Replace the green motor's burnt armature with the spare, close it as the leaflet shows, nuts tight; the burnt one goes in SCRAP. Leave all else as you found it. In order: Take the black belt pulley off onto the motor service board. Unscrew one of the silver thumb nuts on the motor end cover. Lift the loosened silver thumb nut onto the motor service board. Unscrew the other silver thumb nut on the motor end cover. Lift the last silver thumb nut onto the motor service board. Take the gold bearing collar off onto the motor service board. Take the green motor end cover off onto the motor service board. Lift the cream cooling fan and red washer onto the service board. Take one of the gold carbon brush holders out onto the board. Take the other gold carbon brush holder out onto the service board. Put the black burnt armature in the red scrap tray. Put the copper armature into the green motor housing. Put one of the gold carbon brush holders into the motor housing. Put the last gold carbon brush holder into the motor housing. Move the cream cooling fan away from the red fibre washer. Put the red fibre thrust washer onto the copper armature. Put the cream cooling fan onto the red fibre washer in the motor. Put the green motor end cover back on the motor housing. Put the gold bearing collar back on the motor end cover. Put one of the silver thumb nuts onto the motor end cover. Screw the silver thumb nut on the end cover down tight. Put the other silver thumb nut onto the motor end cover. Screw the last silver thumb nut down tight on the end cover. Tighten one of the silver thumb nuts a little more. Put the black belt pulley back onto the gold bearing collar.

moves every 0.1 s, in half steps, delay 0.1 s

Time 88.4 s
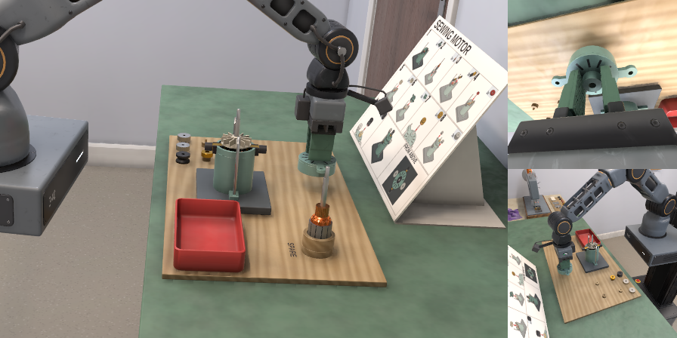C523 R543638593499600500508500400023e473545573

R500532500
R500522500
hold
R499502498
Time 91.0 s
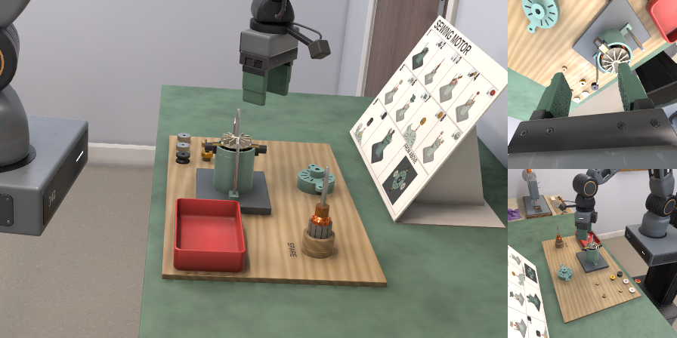C523 R513606580500600501442501418062e439517563

R457512480498518501500
R480512490498510501500
hold
hold
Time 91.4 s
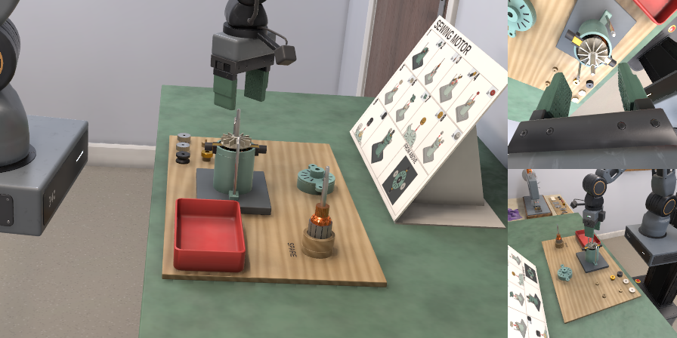C523 R507608577500600501435501424062e435515562

hold
R498514501
R500530500
R500546500
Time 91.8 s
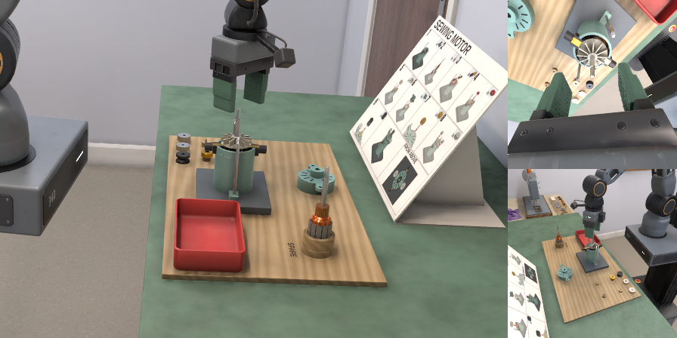C523 R507609577500600501435500424062e436515562

R500554500
R500554500
R500550500
R500534500
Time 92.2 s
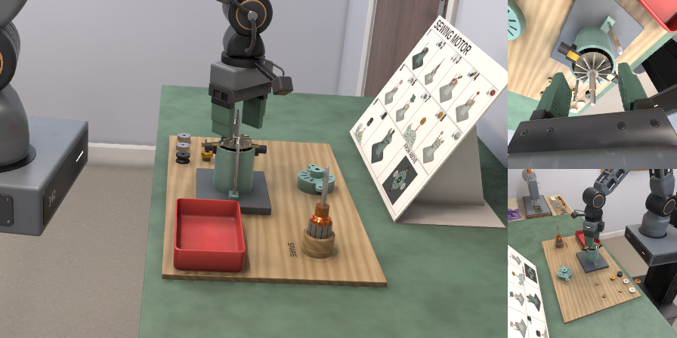C523 R507622577500600500435500424062e443518564

R500520500
R500508500
hold
hold
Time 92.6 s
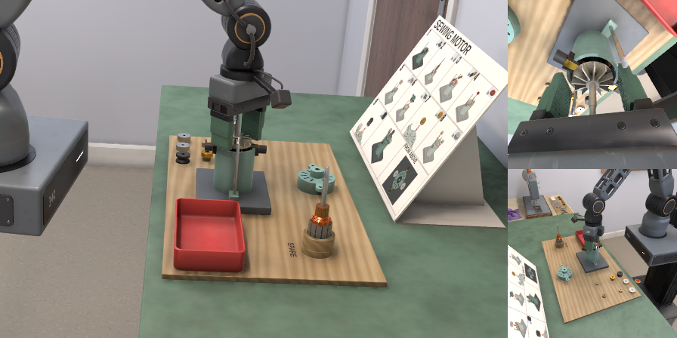C523 R507625577500600500435500424062e444519564

R500500500500500500481
hold
hold
hold
hold
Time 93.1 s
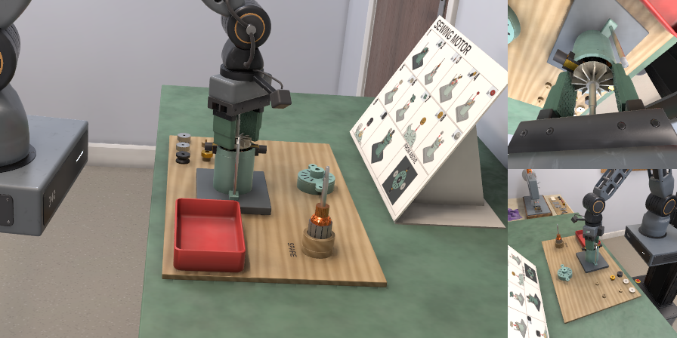C523 R507625577500600500435500424048e444519564

hold
hold
R500500500500500500495
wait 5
R500480500
R500458500
R500430500
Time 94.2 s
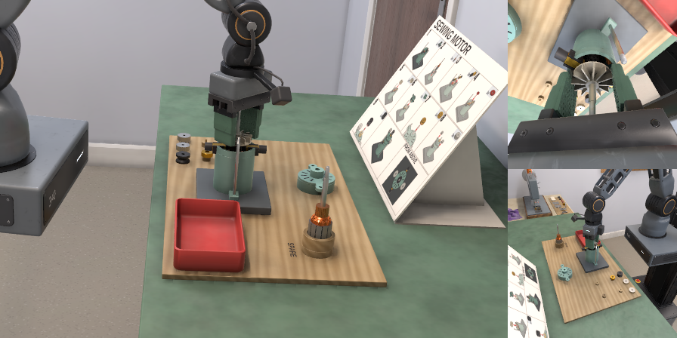C523 R507622577500600500435500424047e443518564

R500412500
R500418500
R500442507
R506472531
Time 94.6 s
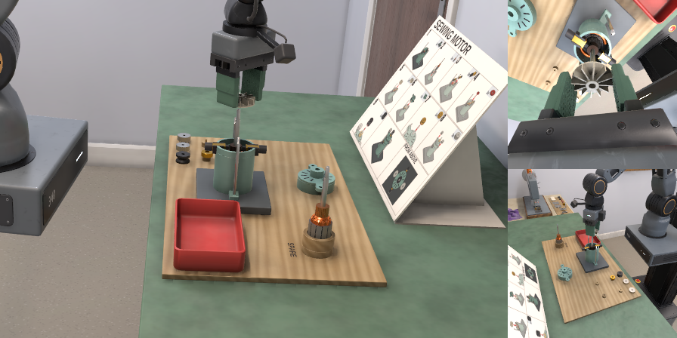C523 R507605577500600501435501424047e435515562

R510500558
R513526579
R514542590
R515556592
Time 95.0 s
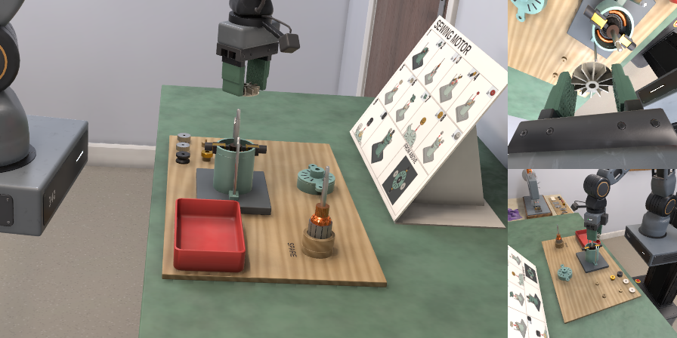C523 R509607591500600500435500424047e437516566

R514566587
R511578577
R510584565
R509592551
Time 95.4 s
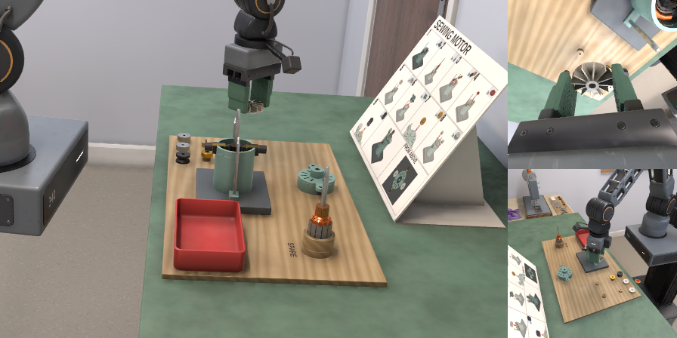C523 R512624610499600500435499424047e450525578

R506594538
R503578520
R500554507
R500526500
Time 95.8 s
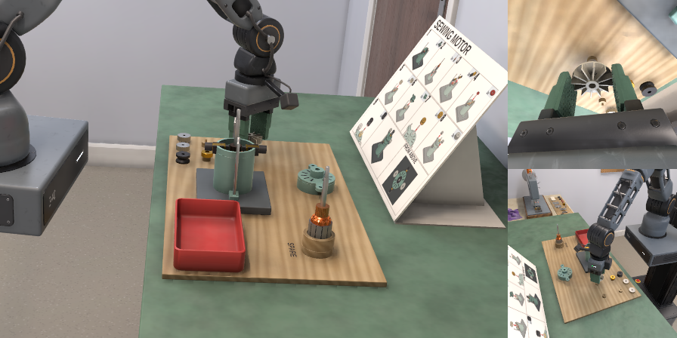C523 R512640615500600500435500424047e458533584

hold
hold
R500512500
R500524500
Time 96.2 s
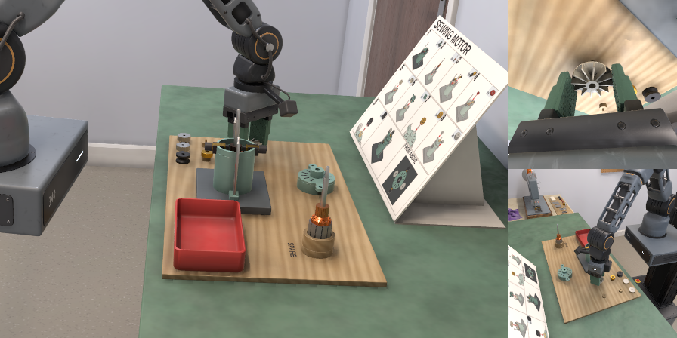C523 R512642615500600500435500424047e459534584

R500526500
R502520499
R502512499
hold
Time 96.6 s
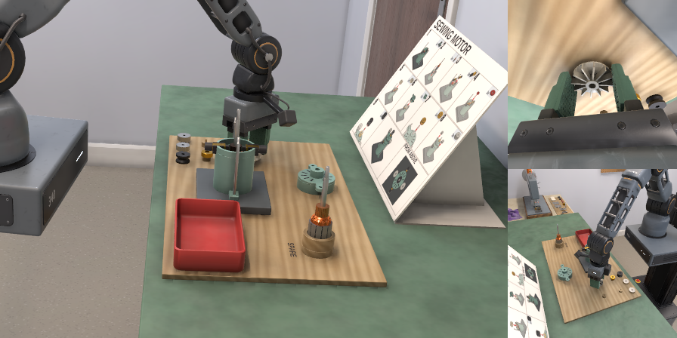C523 R512645615500600500435500424047e460536585

hold
R500500500
hold
hold
hold
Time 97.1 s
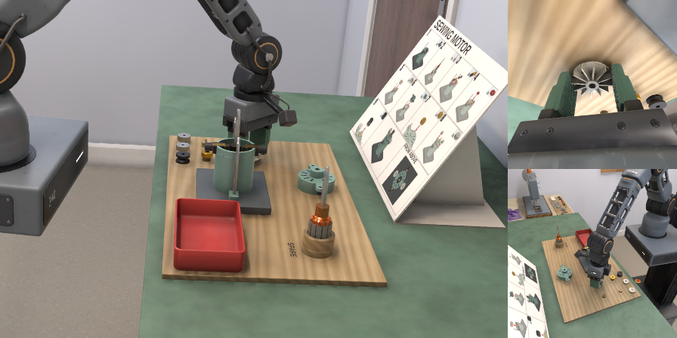C523 R513645615500600500435500424047e460536585

R500500500500500500514
hold
hold
hold
hold
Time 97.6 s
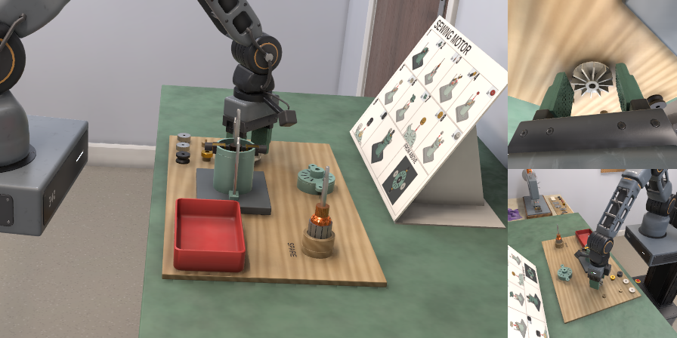C523 R513645615500600500435500424061e460536585

hold
hold
R500490500500498500500
R499474498500496500500
R501448494500486500500
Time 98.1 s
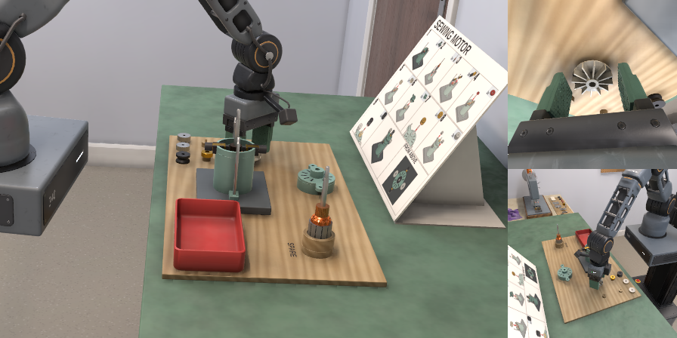C523 R512643615500600500436500423061e459535585

R503422490500472500463
R505408481500464500500
R507408467500462500500
R512422450498462501500
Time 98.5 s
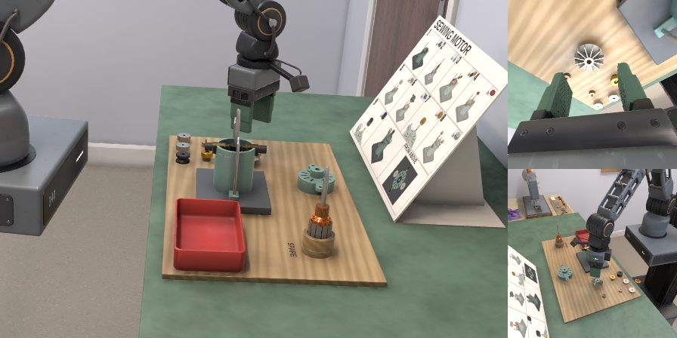C523 R513627612500600501453501412056e454528581

R516436435498462501500
R519456420500462500500
R520476409500462500500
R522498405498462501500
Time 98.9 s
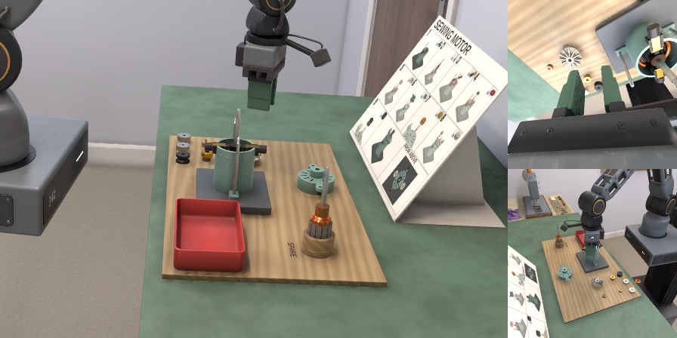C523 R517615597500600501480501402024e448523572

R522514410498462501500
R517524427498468501500
R512524453500478500500
R507518477500488500500
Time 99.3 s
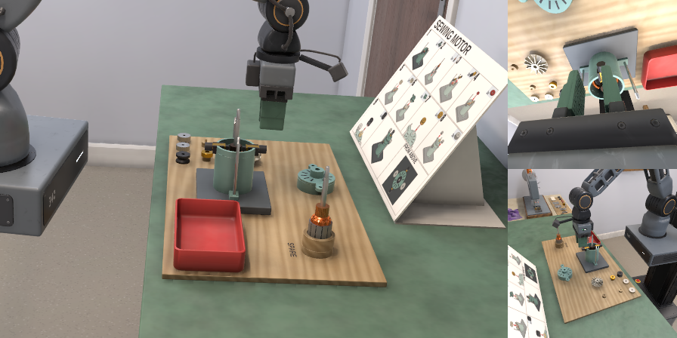C523 R521619579499600501506501400024e451523565

R501508492
hold
hold
R500510500
